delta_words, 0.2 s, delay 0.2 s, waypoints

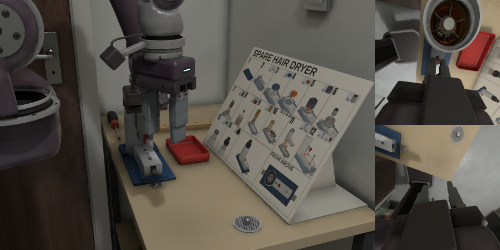R -38 228 581, 1 100 1, 77 0 -64, 48. L -104 342 844, -6 98 17, 95 0 32, 13. Base. Camera 429, 0 35 94, 100 0 0

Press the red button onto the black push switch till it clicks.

R away 1 tipaway 1 L down 13 tipnear 1 close 13 B500500500
